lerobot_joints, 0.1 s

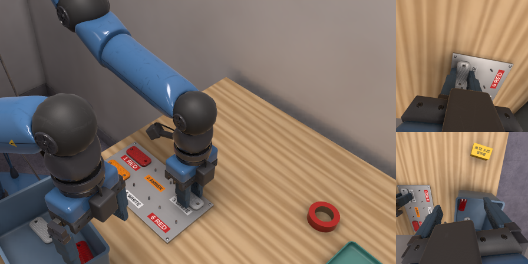R joints -9 33 81 0 -110 9, 624 -132 149, 7 1 -100, 0 -100 -1, 94. L joints -12 40 46 0 -86 1, 643 100 20, 0 0 -100, -18 -98 0, 27. Torso joints 694. Camera 945 -380 743, -38 62 -69, 83 56 5
{"right_j1.pos": -8.8, "right_j2.pos": 33.3, "right_j3.pos": 80.9, "right_j4.pos": 0.0, "right_j5.pos": -110.1, "right_j6.pos": 8.8, "right_grip.pos": 100, "left_j1.pos": -11.5, "left_j2.pos": 39.9, "left_j3.pos": 45.8, "left_j4.pos": 0.1, "left_j5.pos": -85.8, "left_j6.pos": 1.1, "left_grip.pos": 29, "t1.pos": 694.2}

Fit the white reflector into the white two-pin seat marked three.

{"right_j1.pos": -8.8, "right_j2.pos": 33.4, "right_j3.pos": 80.6, "right_j4.pos": 0.0, "right_j5.pos": -110.0, "right_j6.pos": 8.8, "right_grip.pos": 100, "left_j1.pos": -11.7, "left_j2.pos": 39.9, "left_j3.pos": 45.4, "left_j4.pos": -0.4, "left_j5.pos": -85.0, "left_j6.pos": 1.3, "left_grip.pos": 45, "t1.pos": 694.1}
